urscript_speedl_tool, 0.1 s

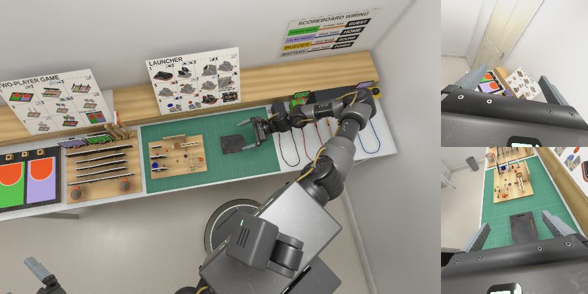R 104 1236 412, -81 57 -14, -17 0 99, 110. L -512 750 -134, -78 7 62, 56 -35 75, 110. Base. Camera 1385, 0 96 28, 100 0 0

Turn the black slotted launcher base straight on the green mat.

speedl(in_tool([-0.069, 0.010, 0.079, 0.00, 0.00, 0.00]), a=5) # right
rq_move(0) # right
speedl(in_tool([0.000, 0.000, 0.000, 0.00, 0.00, 0.00]), a=5) # left
rq_move(0) # left
set_base([0.000, 0.000, 0.00])
